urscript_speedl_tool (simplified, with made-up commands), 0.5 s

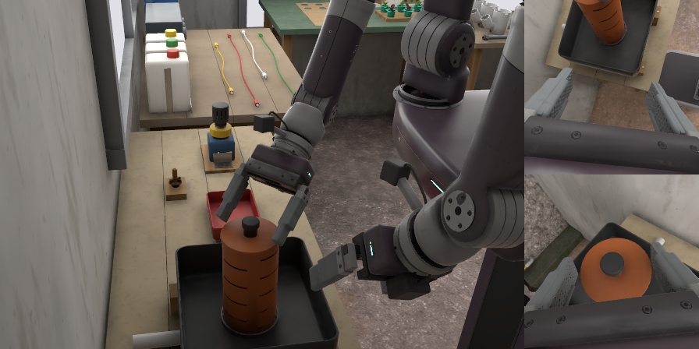R -4 501 685, -45 61 -65, -82 0 57, 94. L 127 462 519, -39 79 47, 92 29 27, 94. Base. Camera 729, 1 51 86, 100 -2 0

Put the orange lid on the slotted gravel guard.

right: speedl(in_tool([0.038, 0.001, -0.130, 0.00, 0.00, 0.00]), a=5)
right: rq_move(0)
left: speedl(in_tool([0.000, -0.001, 0.000, 0.00, 0.00, 0.00]), a=5)
left: rq_move(0)
set_base([0.000, 0.000, 0.000])
